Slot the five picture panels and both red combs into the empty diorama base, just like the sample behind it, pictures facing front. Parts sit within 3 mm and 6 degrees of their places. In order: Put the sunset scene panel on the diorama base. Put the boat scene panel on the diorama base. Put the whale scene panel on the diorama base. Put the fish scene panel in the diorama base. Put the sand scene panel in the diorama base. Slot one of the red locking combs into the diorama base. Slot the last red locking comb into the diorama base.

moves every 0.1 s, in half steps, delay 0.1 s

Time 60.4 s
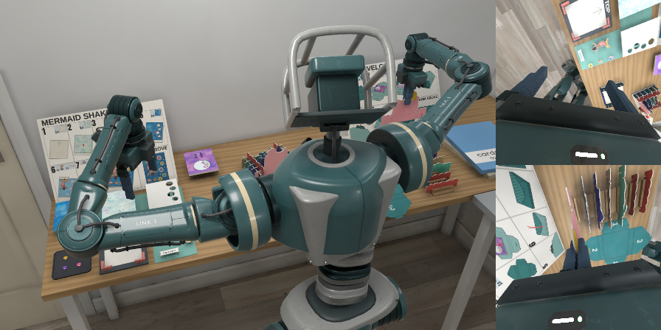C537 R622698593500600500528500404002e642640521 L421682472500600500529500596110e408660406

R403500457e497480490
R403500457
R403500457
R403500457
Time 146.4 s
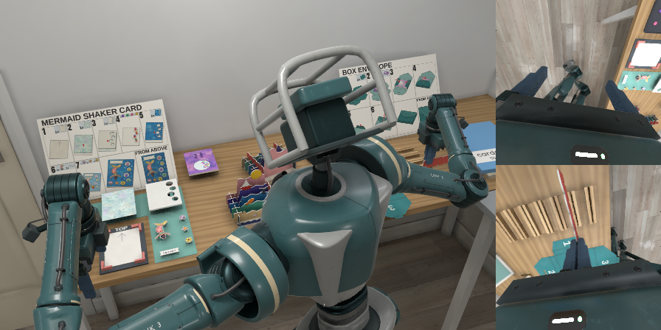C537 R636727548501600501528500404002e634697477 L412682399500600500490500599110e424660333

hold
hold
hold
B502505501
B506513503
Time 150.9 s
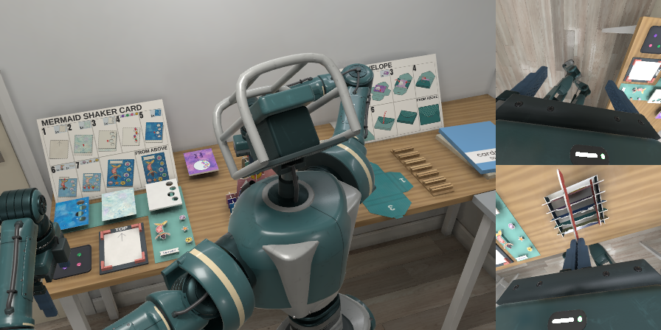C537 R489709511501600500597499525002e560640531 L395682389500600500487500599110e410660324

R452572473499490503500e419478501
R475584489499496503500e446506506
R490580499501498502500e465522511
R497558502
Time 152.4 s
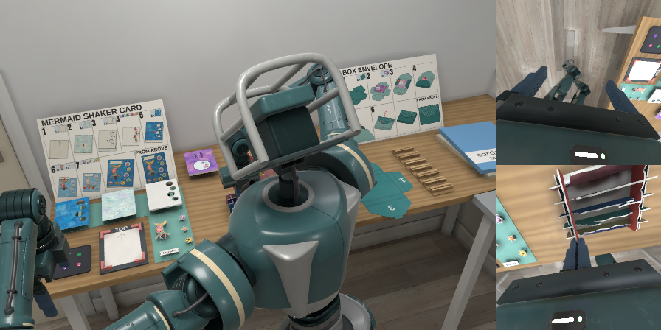C537 R483731507500600500596500530002e544642533 L395682389500600500487500599110e410660324

R499510503e498498501
R501510502e494492497
R499510503e491488496
R499510503e492492498
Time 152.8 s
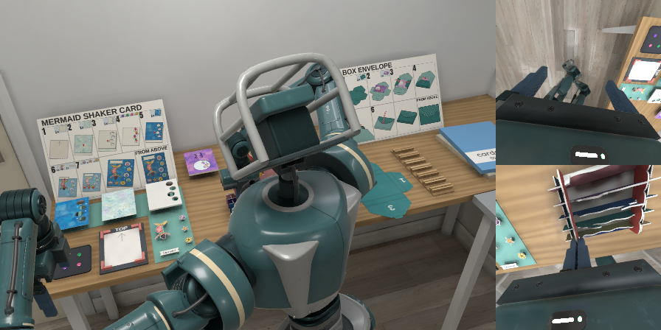C537 R483734508500600500596500530002e542641532 L396682389500600500487500599110e410660324

R501510502e498498501
R500510500e499502503
R500510500e499504503
R500510500e499504503
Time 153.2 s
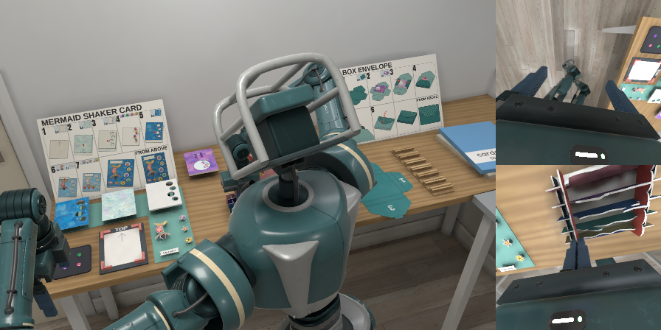C537 R483736508500600500596500530002e541641532 L396682389500600500487500599110e410660324

R500510500e496502500
R500510500
R500510500
R500512500
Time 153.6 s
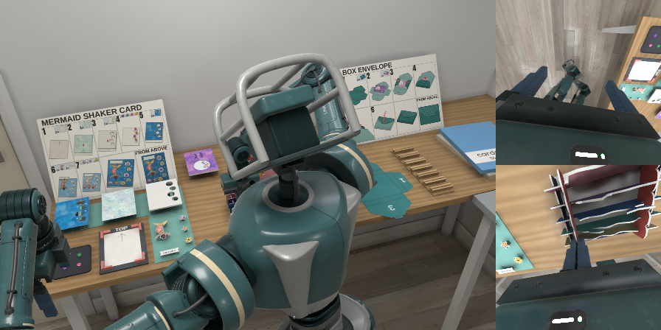C537 R483738508500600500596500530002e540642533 L395682389500600500487500599110e410660324

R500512500
R498510501
R500504500
hold
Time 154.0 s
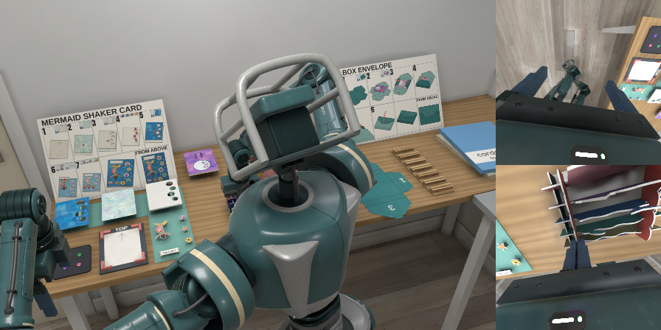C537 R483740508500600500596500530002e539642533 L396682389500600500487500599110e410660324

hold
R500502500498500501510
R500502500500500500507
R500502500500500500500
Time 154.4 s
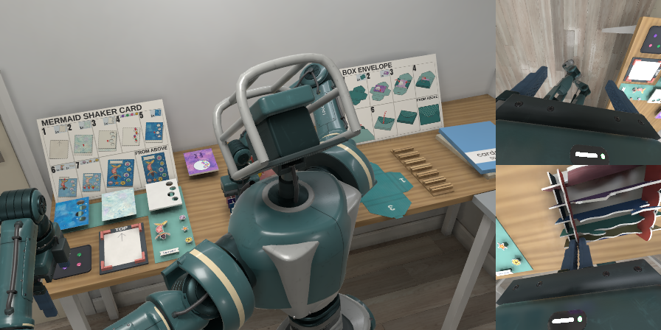C537 R483740508500600500596500530012e540643533 L396682389500600500487500599110e410660324

hold
R500498500
R500488500
R500474500
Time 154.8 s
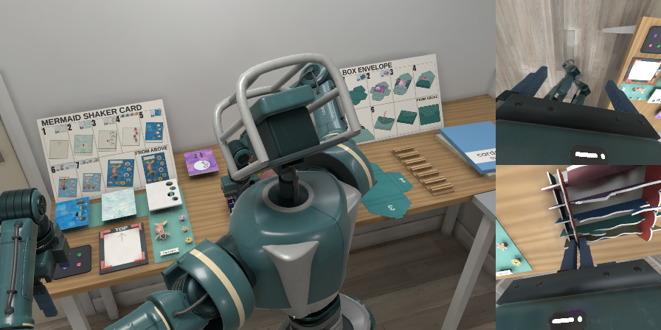C537 R483739508500600499596500530007e540642533 L395682389500600500487500599110e410660324

R500452500
R502432499500500500540
R501414497500500500540
R500402493500500500540
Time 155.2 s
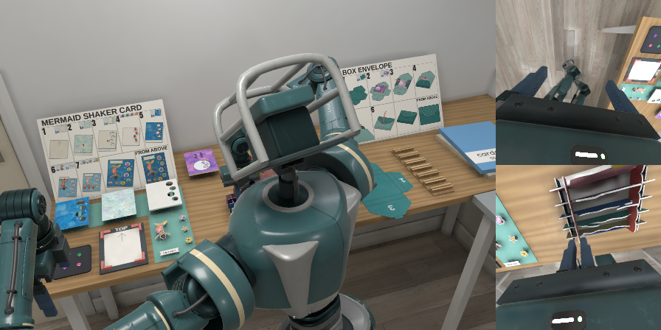C537 R483725508500600500596501530019e546636530 L395682389500600500487500599110e410660324

R504400484500500500540
R509404472499500498532
R511420463
R512436461
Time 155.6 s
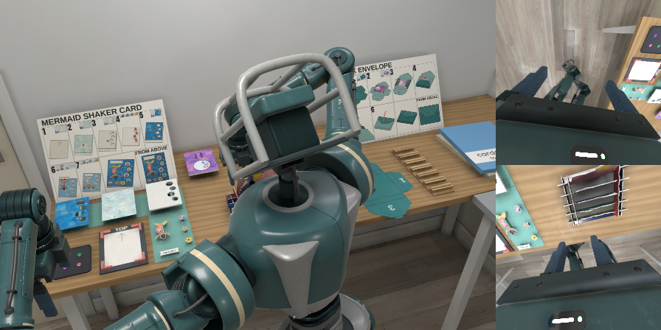C537 R485705503500600500596500530055e553628526 L396682389500600500487500599110e410660324

R510458469500500500500
R507474480e508496498
Re504502502
R502498499
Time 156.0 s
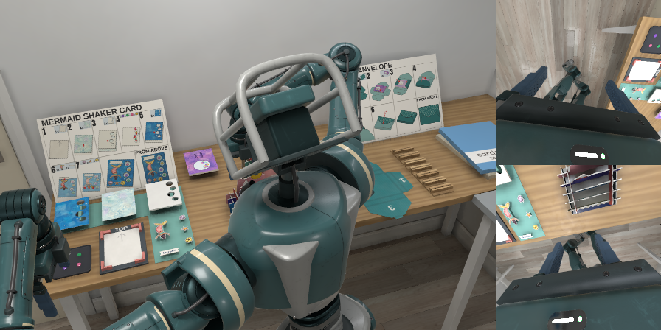C537 R486698498500600500596500529060e554626525 L396682389500600500487500599110e410660324

R500500500
hold
hold
hold
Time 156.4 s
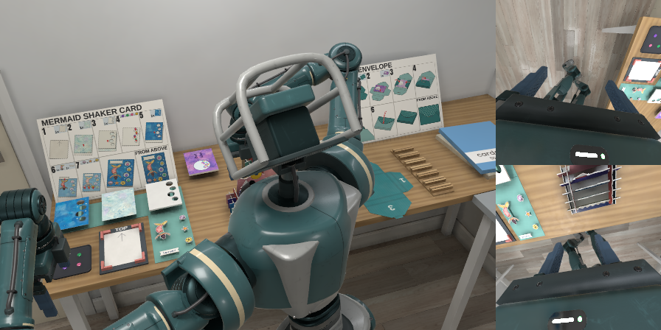C537 R486698498500600500596500529060e554626524 L395682389500600500487500599110e410660324

hold
hold
hold
hold
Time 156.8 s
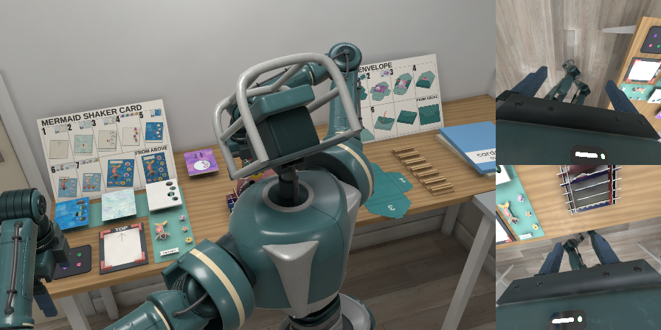C537 R486698498500600500596500529060e554626524 L395682389500600500487500599110e410660324

done
